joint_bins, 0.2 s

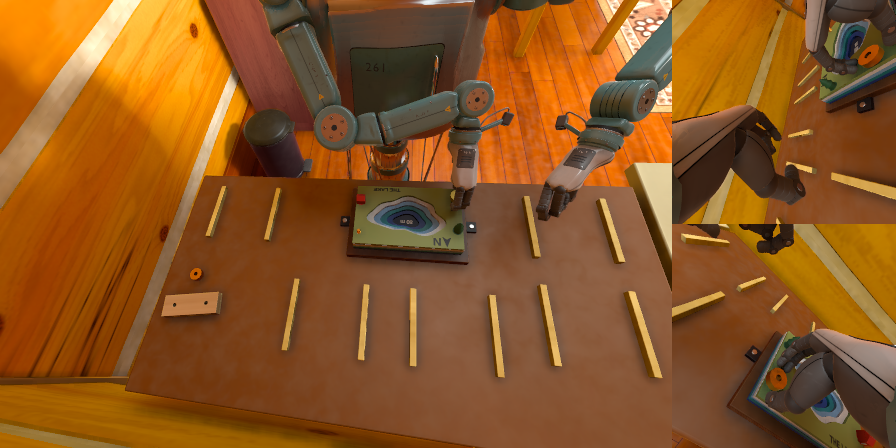R joints 57 -18 -89 90 16 -110 96, 332 162 73, 0 0 -100, 100 -6 0, 41, tips 14 19 124, 23 75 125, 7 75 125. L joints 95 94 -114 132 38 -22 15, 416 328 139, 45 10 -89, -65 72 -24, 28, tips 16 -17 107, 16 -76 107, 6 -43 74. Torso joints 377. Base. Camera 745 -11 722, -44 -16 -89, -11 99 -12

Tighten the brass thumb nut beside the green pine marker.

129 131 127 131 129 132 124 109 128 128 128 128 127 128 127 128 128 128 128 128 128 128 128 128 74 128 128 128 128 128 128 128 128 128 128 128 128 128
